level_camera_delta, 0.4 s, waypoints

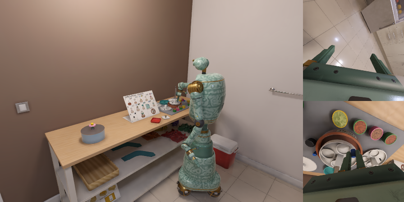R 343 650 2053, -19 98 5, -22 1 -98, 15. L 436 1033 1263, 49 60 -63, -29 -57 -77, 110. Base. Camera 1621, 0 30 95, 100 0 0

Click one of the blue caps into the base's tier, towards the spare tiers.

R469498512511550524485 B500500500
